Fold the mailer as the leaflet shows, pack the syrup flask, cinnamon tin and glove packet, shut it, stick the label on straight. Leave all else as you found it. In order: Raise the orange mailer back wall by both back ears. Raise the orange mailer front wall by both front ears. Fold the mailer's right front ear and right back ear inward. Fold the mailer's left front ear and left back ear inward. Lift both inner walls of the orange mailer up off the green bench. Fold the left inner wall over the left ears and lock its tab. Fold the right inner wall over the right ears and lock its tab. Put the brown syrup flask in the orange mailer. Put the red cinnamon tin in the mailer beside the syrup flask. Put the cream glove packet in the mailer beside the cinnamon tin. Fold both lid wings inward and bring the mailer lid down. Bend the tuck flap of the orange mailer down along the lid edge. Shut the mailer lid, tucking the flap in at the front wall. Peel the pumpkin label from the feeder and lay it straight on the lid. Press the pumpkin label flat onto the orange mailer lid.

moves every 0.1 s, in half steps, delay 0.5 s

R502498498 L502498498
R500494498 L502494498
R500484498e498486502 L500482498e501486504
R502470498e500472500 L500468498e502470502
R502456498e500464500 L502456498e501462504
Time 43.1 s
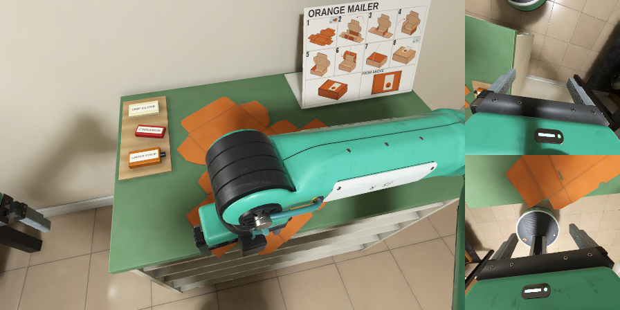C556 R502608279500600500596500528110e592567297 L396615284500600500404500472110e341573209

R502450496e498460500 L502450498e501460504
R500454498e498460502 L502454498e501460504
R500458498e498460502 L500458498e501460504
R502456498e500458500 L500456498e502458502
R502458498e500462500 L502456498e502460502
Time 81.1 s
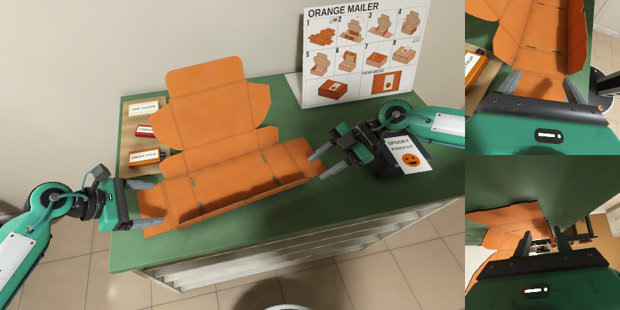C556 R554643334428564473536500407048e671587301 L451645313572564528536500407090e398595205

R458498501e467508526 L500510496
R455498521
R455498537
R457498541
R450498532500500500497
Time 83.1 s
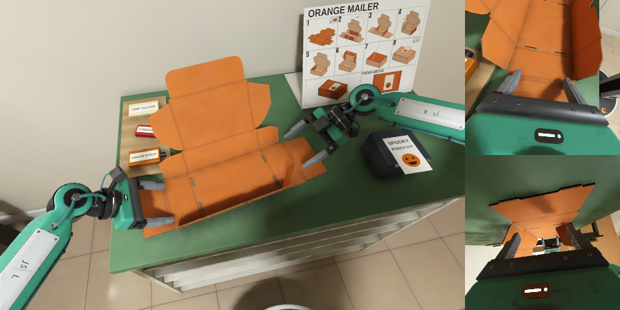C556 R544645352428564473535500406108e655592311 L456651315572563527535500406090e401600209

R510498439
R506500438500500500486
R487500446
R465500453500500500467
R450498464e474502513
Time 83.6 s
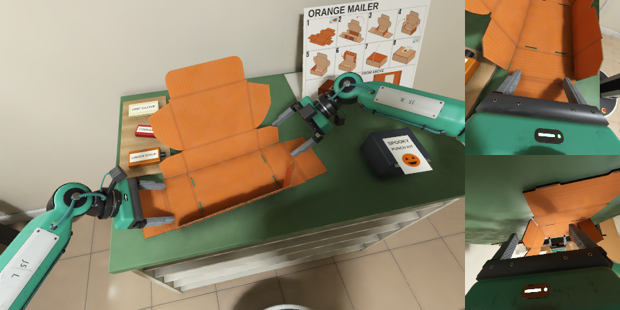C556 R536645359428564473535499406109e646593316 L456651316573563527535500406090e401600209

R443498473500500500512e464504518
R444498479e460506517
R450498482500500502520e464508514
R462498485
R475498489
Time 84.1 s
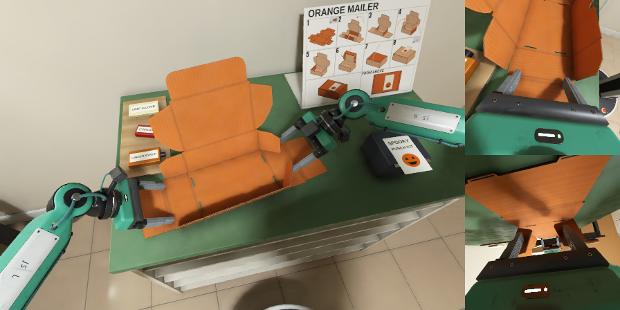C556 R534645344428565473535500406075e652593312 L456651315572563527535500406090e401600209

R487498494
hold
hold
R500500500500500500490
R508500501500500500490
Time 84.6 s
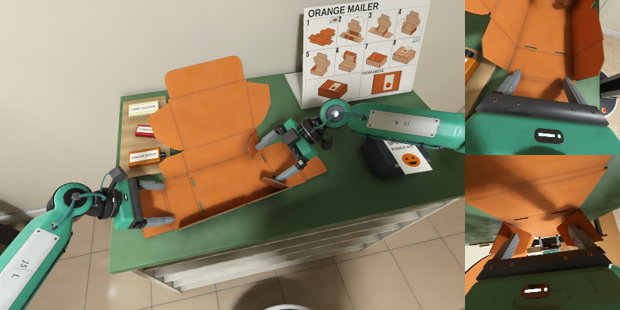C556 R520645339428564474535500406107e644594316 L456651315573563527535500406090e401600209

R518498504500500500473
R529500508
R539500513500500500485
R554500517
R566500520500500500488
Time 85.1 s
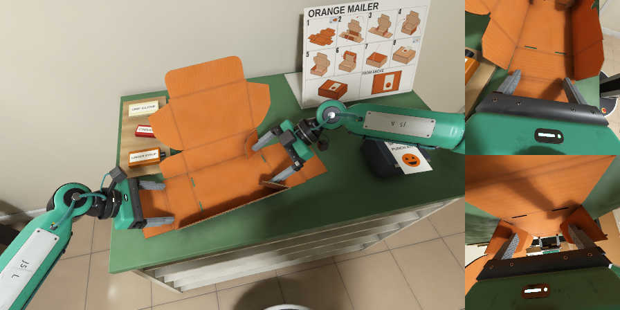C556 R519645338428564473535500406101e643595317 L456651315573563527535500406090e401600209

R562498520
R550498516
R529498508
hold
hold
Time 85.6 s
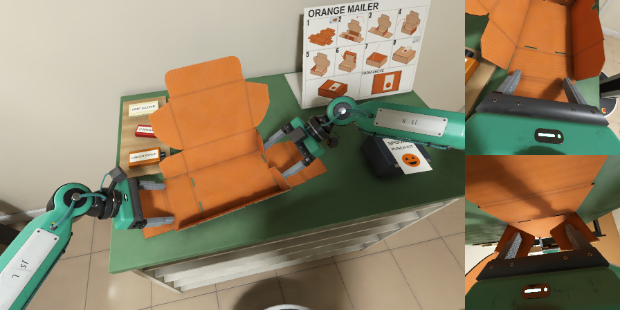C556 R528645341428564473535500406097e649594314 L456651315573563527535500406090e401600209

hold
hold
hold
R513512506500498500505 L499488494500500502497
R527524509500498500506 L498468486500500502477
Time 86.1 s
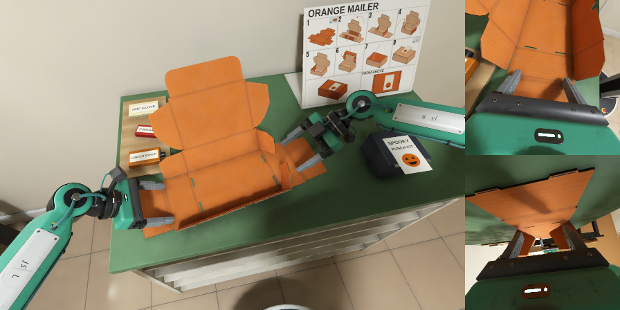C556 R539645345428564473535500406084e656593311 L456651315573563527535500406090e401600209

R525528507 L498458468
R516524502 L499466443500500502486
R506518499 L511482429
R502514498 L525498427500500500493e485480446
R500510498 L530506435
L528504449
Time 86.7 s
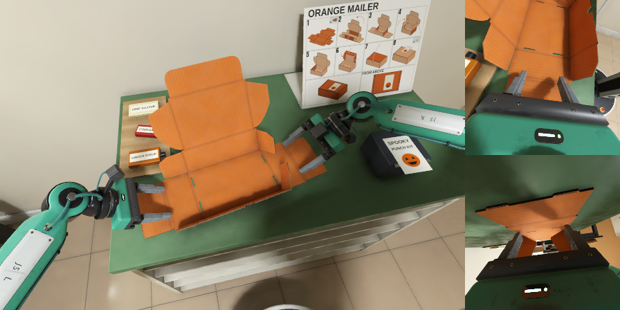C556 R542649346428564473535500407090e656594310 L456647314572564527535500406067e400598208

L533502478
L537500507
L530500532
L518498547
L505498555
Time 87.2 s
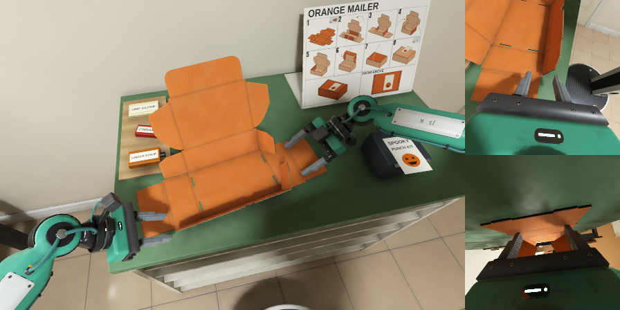C556 R544652347428563472536500407090e657595309 L461645296571564527536500407046e395592193

L501500561
L512498562
L529498556
L543498546
L546500534
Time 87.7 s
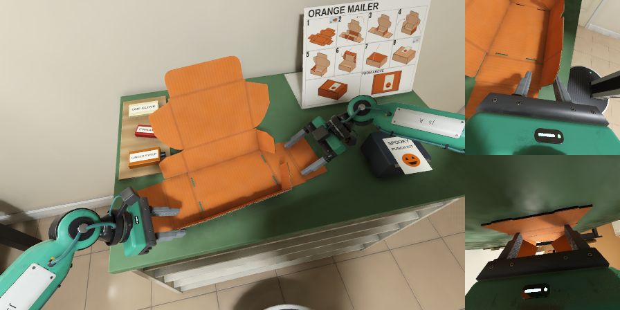C556 R543652347428563472536500407090e656595309 L468645301572564527535500406046e397595198

L522498519502498500503
L485498504502498500523
L442496493e488486482
L413496489500500500517
L399490500
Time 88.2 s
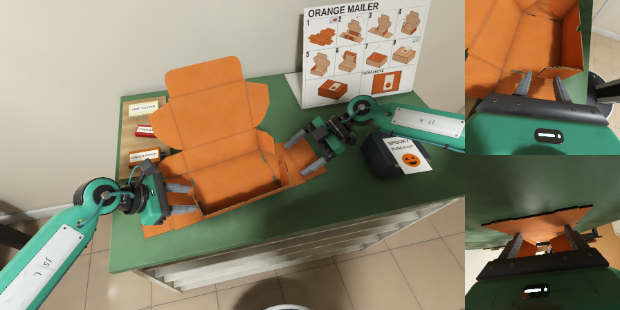C556 R543652347428563472536500407090e656595309 L474645316572564527535500406046e402599213

L405488517500500500520
L425488549500500500500
L457494573500500500505
L498496568
L529500542
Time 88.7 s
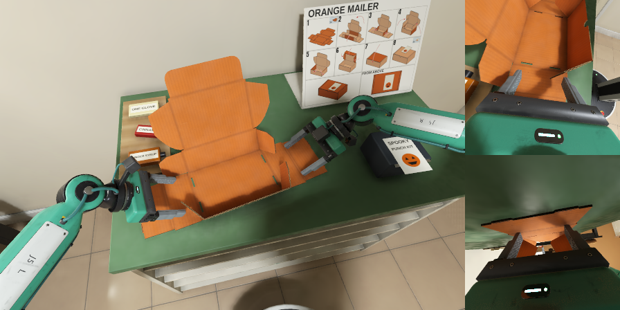C556 R543652347428563472536500407090e656595309 L462645317571564528536500407086e401597212

L538502501
L536502466
L532504450
L535506448500500500493
L547508461
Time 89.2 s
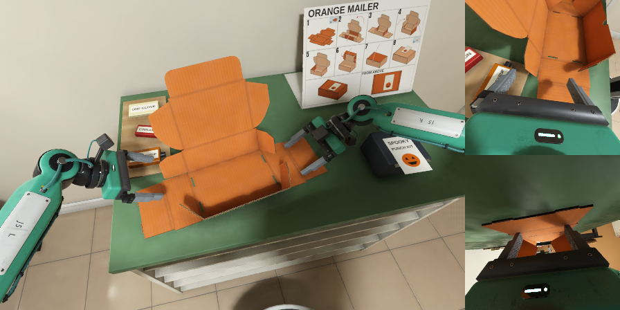C556 R543652347428563472536500407090e656595309 L450643331572564527535500406110e404597222

L555506479500500500476
L561504497e506502517
L561502510498502500507
L560498520
L556498521500500498524
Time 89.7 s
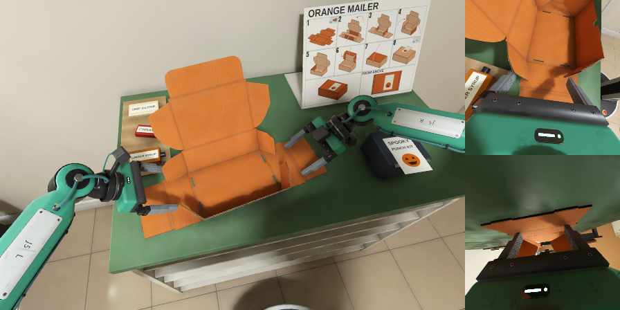C556 R543652347428563472536500407090e657595309 L460644322571564528536501407103e402598216

L542498515
L529498510
L517498506
hold
hold
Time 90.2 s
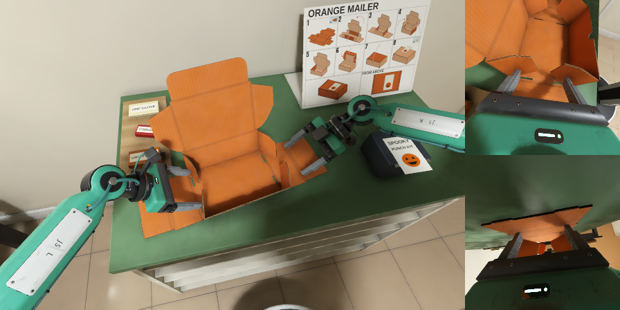C556 R543652347428563472536500407090e656595309 L476645323572564527535500407100e404599220

L498500498500500500490
L493500495500500500490
L483500492500500500490
L469500486500500500490
L460500483
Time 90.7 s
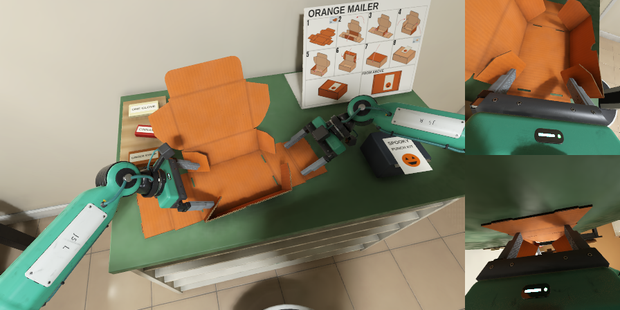C556 R543652347428563472536500407090e657595309 L481645325572564527536500407110e407600223

L448498478
R502508498502500496494 L438498476502502502489
R506496501509490495500 L448494479503510506500
R514482504517478494486 L462492483506522513487
R523464507525462491500e487466523 L456488482511538524500
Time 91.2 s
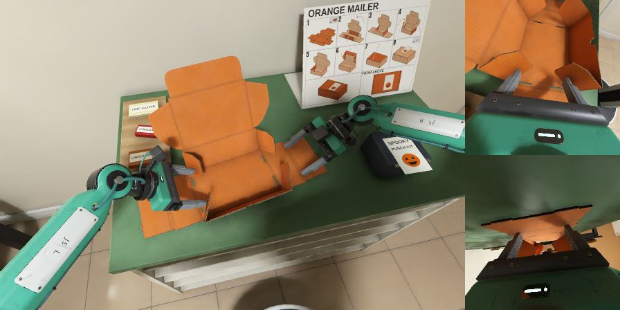C556 R543652347428563472536500407090e657595309 L476645323572564527536500407089e405600221

R529452508534448488486 L442486477516552532487
R531464510538442485500 L443490475518558534500
R533484508538442485486 L453498476518558534486
R535496510536442486500 L460500481518560534500
R535500510536440486486 L460500483518560536487
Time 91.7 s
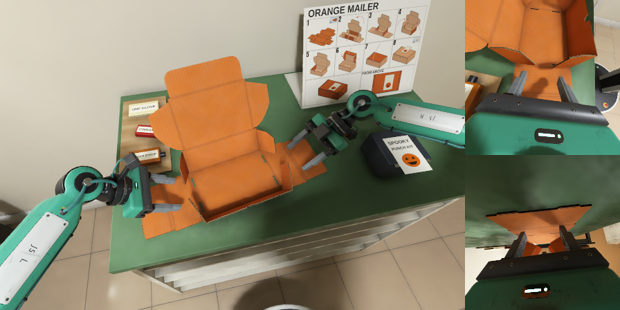C556 R545650348433568470546506412070e656594310 L462644318570568521524506403065e402597215

R535500512538440485500 L460500483518560536500e498470518
R533500512538442485485 L460500483520560537487
R533500514538442487500 L460500485520558535500
R533500514538442487488 L459500487518558534488
R529506514534446484500 L465506490516554534500
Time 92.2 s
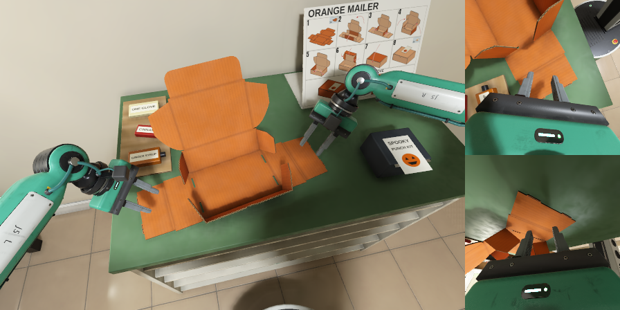C556 R554644351461586468586522455033e652585315 L448643312550586501465522409029e401590219

R521514511530454486500 L473514493512544530500
R511524505520470488500 L485524494507528521500
R504524502511486491500 L494524497502514514500
R500516500 L500514498
L500504498
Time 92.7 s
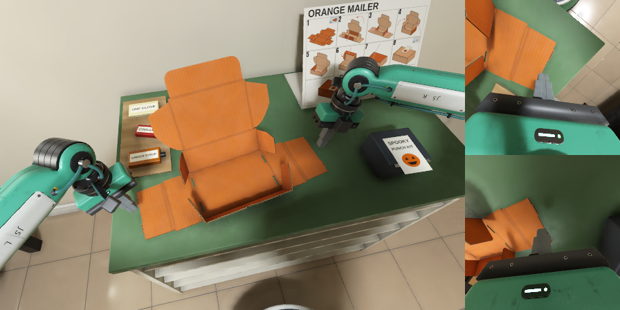C556 R563644355487598487598515515000e651579317 L437644309518598499416515447000e399583220

L500500498500500500500
hold
R500500498 L502500496
R500510498 L507508495
R499520496 L511518493
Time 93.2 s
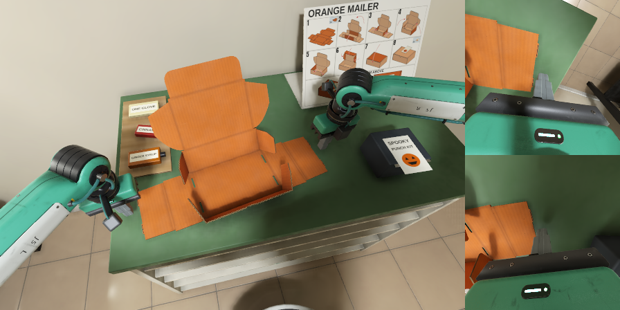C556 R565650357497600499593503536000e650579318 L433649308503600501407503464000e399583220

R497522496500498500500 L509520495
R496518498 L506518499
R496512498 L506512501
R495506495 L508506501
R491506495e487500506 L510504503
